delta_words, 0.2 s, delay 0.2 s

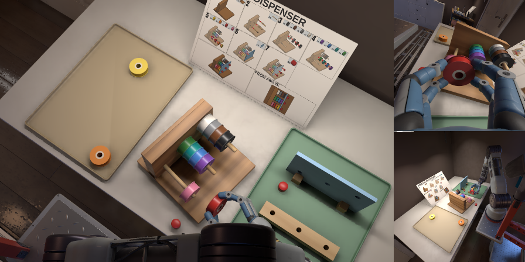R 48 1004 199, -69 28 67, 57 -36 74, 40, tips 19 -28 146, 18 28 146, -18 27 146, -18 -28 146. Base. Camera 1124, -1 93 37, 100 1 0

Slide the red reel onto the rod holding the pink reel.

R right 1 down 59 near 23 tipaway 1 cw 5 tipleft 8 close 15t500512497i500481495m500482495r500520494 B500500500
